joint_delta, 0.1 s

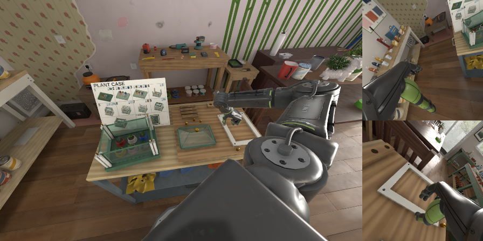R joints 73 89 -102 103 58 -91 141, 278 -581 71, -1 1 -100, -49 -87 0, 40, tips 15 19 124, 23 74 125, 6 74 125, -10 40 66, -22 39 60. L joints 69 124 -49 132 105 -63 15, 278 424 345, 0 0 -100, -100 0 0, 96, tips 15 12 123, 21 -106 124, 4 -106 125, -13 -107 122, -28 -104 102. Torso joints 458. Base. Head -39 48. Camera 81 -50 626, 53 -42 -74, -63 -78 0

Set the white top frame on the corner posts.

R490493494491498514507499t500500500i500500500m500500500r500500500l501500500
